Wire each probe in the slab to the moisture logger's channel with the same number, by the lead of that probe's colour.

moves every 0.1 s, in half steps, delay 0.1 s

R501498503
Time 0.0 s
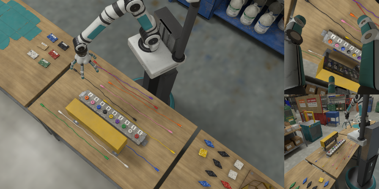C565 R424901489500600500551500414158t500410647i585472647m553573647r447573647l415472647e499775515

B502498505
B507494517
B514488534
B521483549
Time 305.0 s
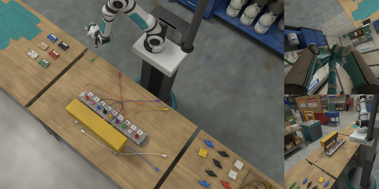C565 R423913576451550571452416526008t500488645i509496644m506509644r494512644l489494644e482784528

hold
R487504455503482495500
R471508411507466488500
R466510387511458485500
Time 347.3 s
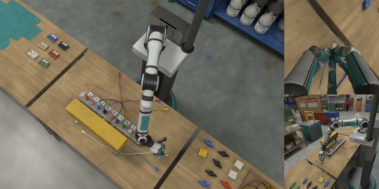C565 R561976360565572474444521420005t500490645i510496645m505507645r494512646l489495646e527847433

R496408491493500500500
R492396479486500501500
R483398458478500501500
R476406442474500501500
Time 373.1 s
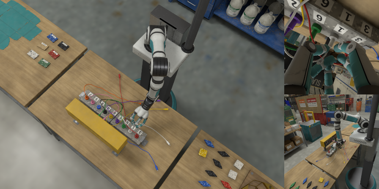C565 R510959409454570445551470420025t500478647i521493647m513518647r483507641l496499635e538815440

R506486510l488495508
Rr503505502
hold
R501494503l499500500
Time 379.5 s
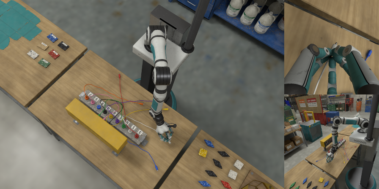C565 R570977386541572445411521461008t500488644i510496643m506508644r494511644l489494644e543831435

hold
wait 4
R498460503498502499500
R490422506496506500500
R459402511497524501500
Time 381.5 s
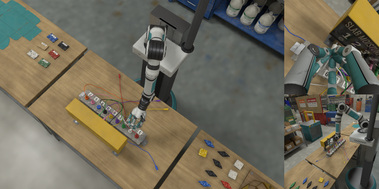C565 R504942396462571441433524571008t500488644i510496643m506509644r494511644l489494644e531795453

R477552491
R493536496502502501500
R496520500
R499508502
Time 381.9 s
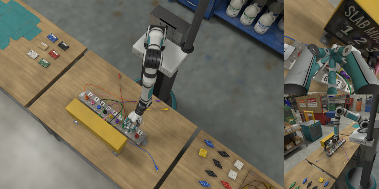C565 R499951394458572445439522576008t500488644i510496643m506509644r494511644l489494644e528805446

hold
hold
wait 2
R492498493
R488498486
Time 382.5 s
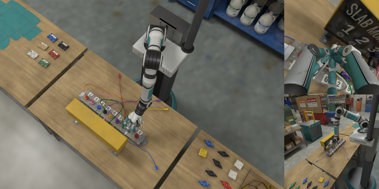C565 R499952394458572445439522576008t500488644i510496643m506509644r494511644l489494644e528806445

R487498483
R489498487
R490498489
R491498492
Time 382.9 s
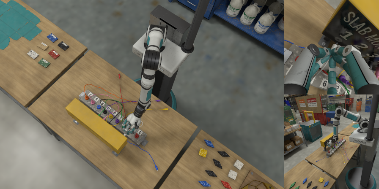C565 R497952390458572445439522576008t500488644i510496643m506509644r494511644l489494644e526807445

R491496495
R493496496
R494496494
R494496494
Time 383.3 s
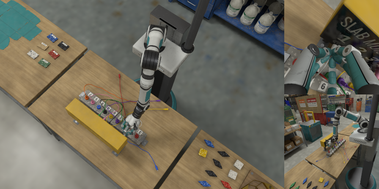C565 R495952389458572445439522576008t500488644i510496643m506509644r494511644l489494644e525807445

hold
hold
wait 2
R495496497
R492494493
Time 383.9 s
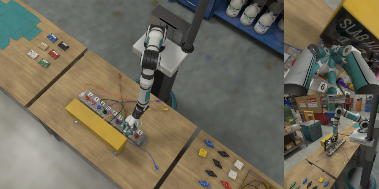C565 R495952388458572445439522576008t500488644i510497643m506509644r493512645l489494644e525807445

R490494489
R490494489
R490494489t500501500i499501500m499498499r502495498l504503498
R489494487r502495498
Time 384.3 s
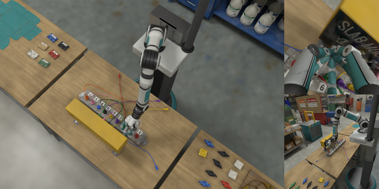C565 R494952388458573445439522576008t500488644i509497643m506509644r493512645l487495645e524807445

R488494486i498501499
R486494485l507502497
R488492486
R489490487
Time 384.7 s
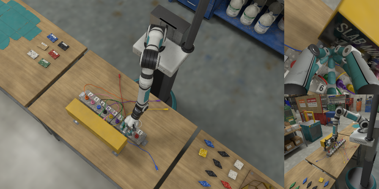C565 R493952387459573446439522576010t500488645i510497644m505509644r490513646l484496646e524807446

R491490488496502502500t500499501i501500501m501500501r504496498l506500498
R491490488t500499500
R491490488i501500500m501500500
R491490488t500503498i497501498m499497498r507492495l511501495
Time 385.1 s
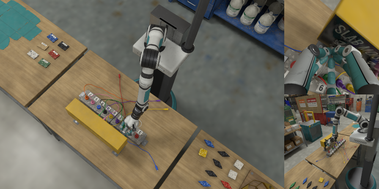C565 R493951387458573446439522576013t500487646i511496645m506510645r489514647l482497647e524806446

Rr507492495l511501495
hold
Rt500499500i501500500m501500500r504495497l507500497
hold
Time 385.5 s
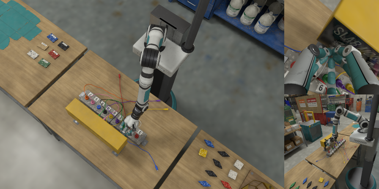C565 R493950386458573446439522576011t500488644i510497644m506509644r490514647l483496647e524806446

hold
R496494495t500499501i501500501m501501501r503497498l505500498
R498494499t500496501i505498501m504504501r501500498l502499498
R501494503t500492501i508497502m506507502r499503499l498498499
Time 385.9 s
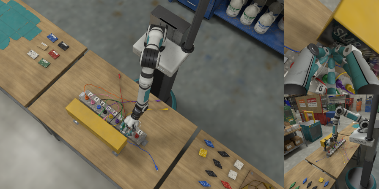C565 R493950386458573446439522576013t500486645i512496644m507510644r489514647l482496647e524806446

R504492509t500493501i508497502r498503500l497498500
R514486520r498504500l497498500
R521476531i504499501r499502501
R530464541i502500500m501501500
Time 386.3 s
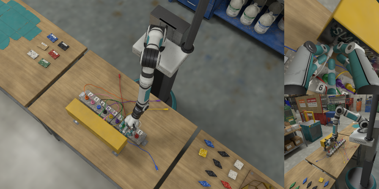C565 R494948387457572445439522576026t500479646i519493646m512517646r488517646l480494646e525804447

R533454547
R524464537
R510484518
hold
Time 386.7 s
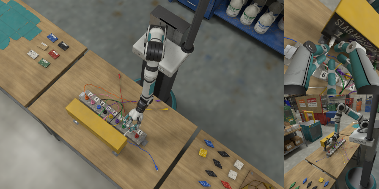C565 R500941395457572445439522576028t500479646i521493646m513517646r487518647l479493646e530796452

hold
R511466504500498500500
R528442500500492500500
R554470471500476500500
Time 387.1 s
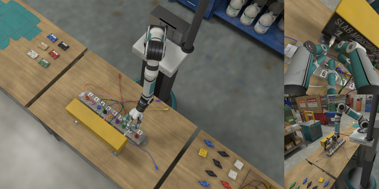C565 R501938396458572445439522576028t500479646i521493646m513518646r487518647l479493646e530794454

R574522437500462500500
R579554417500450500500
R578564414500442500500
R574570418500438500500
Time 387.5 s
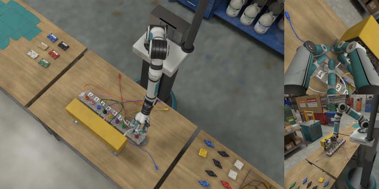C565 R516940384472572436422522558028t500479646i521493646m513518646r487518647l479493646e534796452

R573572420498436499500
R572574421499436497500
R570576420501438498500
R566582423500444500500
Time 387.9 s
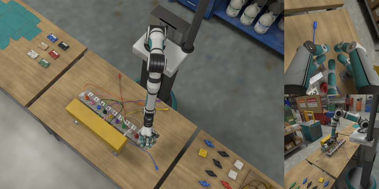C565 R532955366503572431404521519028t500479646i521493646m513518646r487518647l479493646e533813441

R559586430498452499500
R540578452499470497500
R518562473499486497500
R506540490
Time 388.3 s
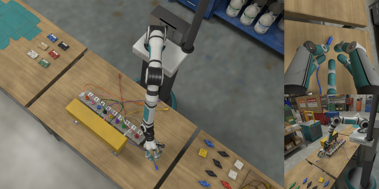C565 R545973351525572436403521487028t500479646i521493646m513518646r487518647l479493646e532834434

R502522497
hold
hold
hold
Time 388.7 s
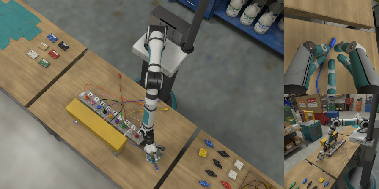C565 R546979349527572436404522485028t500479646i521493646m513518646r487518647l479493646e532841433

R504504489499500502500
R508512475
R511516469
R510516471
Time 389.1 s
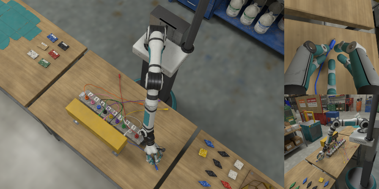C565 R547980346526572436404521485028t500479646i521493646m513518646r487518647l479493646e533844433

R508516479
R504518489
R502516497
R502512501
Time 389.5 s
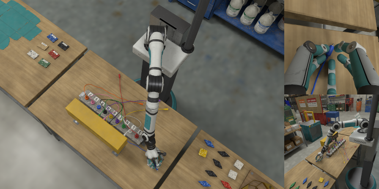C565 R549985341526572436404521485028t500479646i521493646m513518646r487518647l479493646e534851432

R501506503
R500502504t500501500i499500500m499499500r501498500l501501500
R498502503t500505500i496501500m497496500r502495500l503502501
R497504505
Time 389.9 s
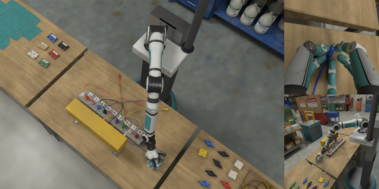C565 R549986341526572436404521485026t500479646i521493646m513517646r489517646l480493646e535853432

R499504506t500505500i495501500m497496500r502496500l502502501
R499502506t500504500i495501500m497496500l503502501
R499502506t500501499i498501499m499499499r500498499l500502500
R498502503t500503498i495502497m497496497r502495497l503503498
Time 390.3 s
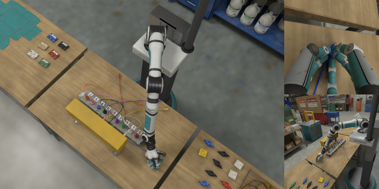C565 R549987341526572436404521485015t500485647i516495647m510513647r493513646l486494646e534853432

Rt500505497i492503495m495493495r504492495l506504495
R499500502t500507497i491503495m494492495r505491495l508505495
Rr504491496l507505496
hold
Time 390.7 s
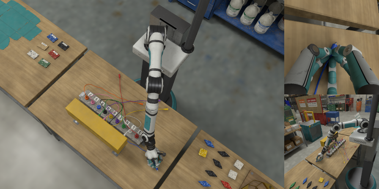C565 R548988341526572436404521485008t500488645i511496643m507509644r495511645l489494644e534854432

R500488504
R500478504
R501470503
R501470503
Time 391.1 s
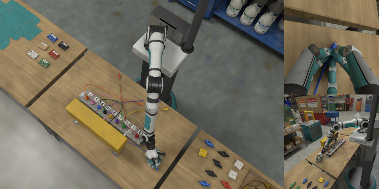C565 R548986341526572436403521485007t500488645i510496643m507508644r495510645l489494645e534852432

R499474502
R499486502
hold
R501496503
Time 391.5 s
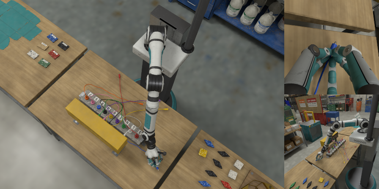C565 R548982341526572436403521485007t500488645i510496643m507508644r495510645l489494645e534848432

hold
hold
R501488503
R501478503
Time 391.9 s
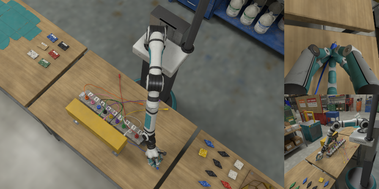C565 R548981342526572436404521485007t500488645i510496643m507508644r495510645l489494645e534847432

R501474503
R500478504
hold
R500494504
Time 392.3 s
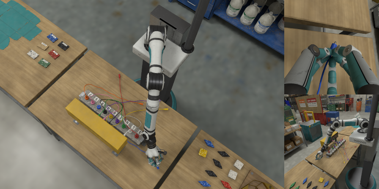C565 R549977341526572435403521485007t500488645i510496643m507508644r495510645l489494645e535843433

hold
hold
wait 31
R499466502
R500432500497498501500
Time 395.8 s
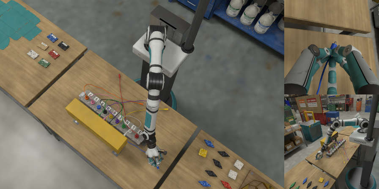C565 R549977342526572436404521485007t500488645i510496643m507508644r495510645l489494645e534843433

R506404494492494502500
R515394490490492506500
R525390477486488508500
R532394470483486509500
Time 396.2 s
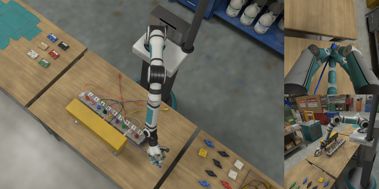C565 R551956339527569433404517479007t500488645i510496643m507508644r495510645l489494645e535829435

R536398466482484508500
R540396463479484508500
R542398464478484510500
R542398469478484510500
